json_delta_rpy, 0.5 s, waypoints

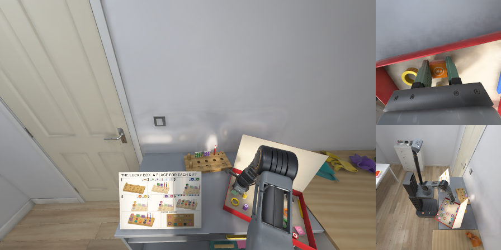R 494 -130 27, 13 22 -97, 86 -50 1, 32. Base. Camera 30 167 808, 85 1 -53, 1 -100 0

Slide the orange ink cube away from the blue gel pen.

{"arm": {"position": {"x": -2.0, "y": 2.0, "z": -4.0}, "rotation": {"roll": 0.0, "pitch": 0.0, "yaw": 1.6}, "grip": 0.50}, "base": {"forward": 0.1, "left": 0.0, "turn_left": 0.0}}
